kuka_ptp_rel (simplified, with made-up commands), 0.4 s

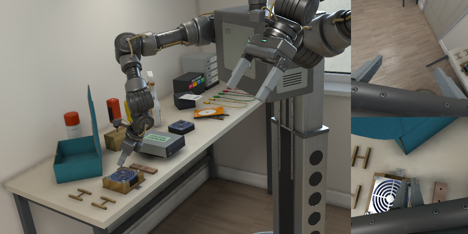R joints 89 6 -130 95 -69 -30 37, 560 -180 845, 44 -29 -85, -55 -83 0, 8. L joints 32 120 1 143 -63 10 -32, 372 459 1256, 64 3 -76, 2 -100 -2, 110. Torso joints 786. Base. Camera 790 1183 1520, -30 -88 -35, -93 36 -10

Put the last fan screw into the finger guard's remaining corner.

R: PTP_REL {A1 -0.55, A2 -1.52, A3 -0.31, A4 -2.03, A5 -1.25, A6 1.47, A7 -0.54}
R: GRIP(6.8)
L: PTP_REL {A1 0.19, A2 -0.10, A3 -0.17, A4 -0.05, A5 -0.08, A6 0.02, A7 -0.14}
